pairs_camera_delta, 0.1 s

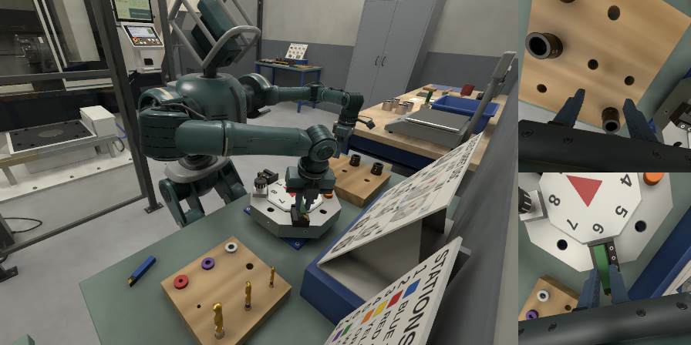R 118 88 639, -4 72 70, 100 4 1, 15. L 332 -83 971, -5 86 51, -56 40 -72, 60. Base. Camera 1350, 4 -86 -51

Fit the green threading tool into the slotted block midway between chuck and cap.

R: position x=+0 y=+2 z=+1 rotation rx=-0.1 ry=+0.1 rz=+0.0 grip=-15 | L: position x=+50 y=-12 z=+29 rotation rx=+0.0 ry=-1.4 rz=-1.6 | base forward=+0 left=+0 turn_left=+0.0
